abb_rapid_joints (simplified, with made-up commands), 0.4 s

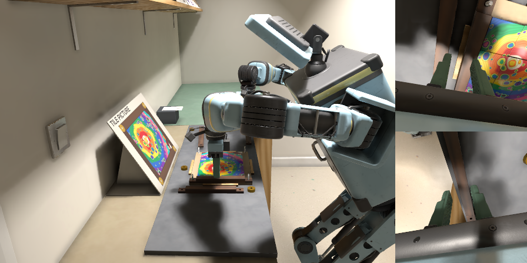R joints 116 82 -72 138 100 -100 -31, 334 -340 108, 0 0 -100, 100 -3 0, 32. L joints 139 37 -110 112 -78 77 72, 462 151 73, 0 0 -100, 1 -100 0, 33. Torso joints 375. Base. Camera 410 1130 558, 11 -94 -33, -99 -9 -5
T_ROB_R: MoveAbsJ [115.5,81.9,-72.3,138.3,100.1,-99.7,-31.3], v10, fine, tool0;
T_ROB_R: g_MoveTo 31.9;
T_ROB_L: MoveAbsJ [139.4,36.6,-110.1,112.4,-77.7,76.9,72.1], v10, fine, tool0;
T_ROB_L: g_MoveTo 32.9;
Set_torso [375.3];
Set_base [0.0,0.0,0.0];

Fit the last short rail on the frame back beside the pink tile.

T_ROB_R: MoveAbsJ [115.4,82.0,-72.4,138.3,100.1,-99.7,-31.4], v10, fine, tool0;
T_ROB_L: MoveAbsJ [140.5,40.3,-111.4,109.4,-76.9,78.1,65.2], v150, fine, tool0;
Set_base [-0.1,0.1,0.0];
